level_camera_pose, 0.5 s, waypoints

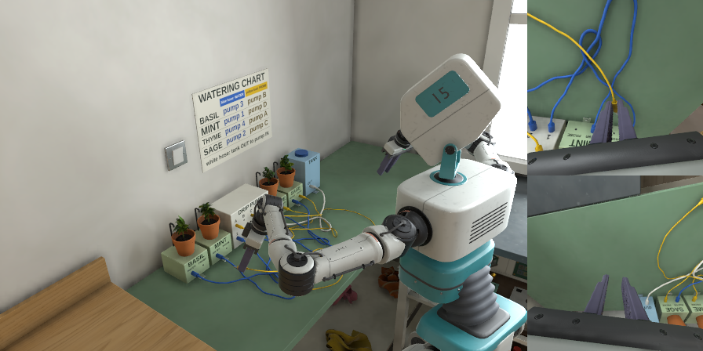R 444 799 1613, -26 88 39, -83 0 -56, 28. L -121 891 1150, -40 91 10, -25 -1 -97, 11. Base. Camera 955, -3 44 90, 100 6 0
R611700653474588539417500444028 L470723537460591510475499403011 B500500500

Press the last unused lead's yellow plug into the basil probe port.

L446727543467591525439500421000
